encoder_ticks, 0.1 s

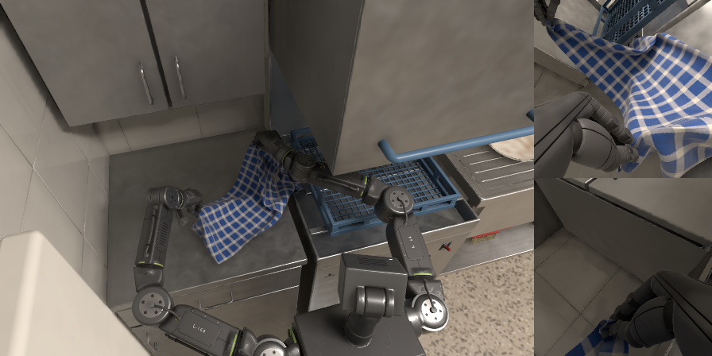R joints 103 14 -87 72 21 -32 76, 709 86 312, 73 39 -57, 49 28 82, 0, tips 12 34 104, 18 43 106, 4 42 105, -11 38 102, -23 39 92. L joints 115 59 -99 77 118 -71 -44, 578 327 179, 11 7 -99, -53 85 0, 0, tips 13 -31 105, 18 -43 106, 4 -43 106, -11 -40 103, -23 -40 92. Torso joints 562. Camera -178 266 1188, 63 -15 -76, -25 -97 -1
3224,2203,1056,2871,2287,1686,2909,0,12,34,104,18,43,106,4,42,105,-11,38,102,-23,39,92,3352,2725,917,2922,3395,1235,1551,0,13,-31,105,18,-43,106,4,-43,106,-11,-40,103,-23,-40,92,562

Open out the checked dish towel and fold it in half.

3235,2164,1058,2822,2273,1696,2925,0,19,74,77,15,19,92,4,30,98,-11,39,102,-23,40,92,3391,2801,896,3077,3320,1275,1738,0,20,-75,76,15,-17,91,4,-29,98,-11,-39,102,-23,-40,92,561
